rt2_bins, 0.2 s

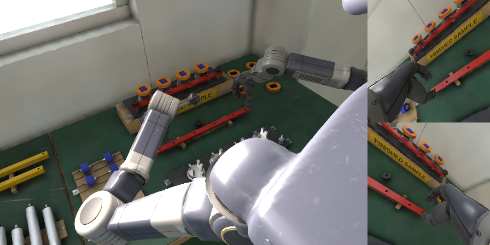R 562 -184 83, 0 0 -100, 100 -2 0, 33, tips 15 23 124, 23 70 125, 6 71 125, -10 40 66, -22 39 60. L 565 148 86, -1 -1 -100, -100 6 1, 32, tips 15 -23 124, 23 -70 125, 6 -70 125, -10 -40 66, -21 -39 60. Base. Camera -83 385 760, 66 -33 -68, -51 -86 -8

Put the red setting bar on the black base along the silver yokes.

0 128 128 128 128 128 128 167 128 128 128 128 128 128 128 128 128 128 128 128 128 128 128 129 128 126 128 128 131 166 128 128 128 128 128 128 128 128 128 128 128 128 128 128 128 128 128 128
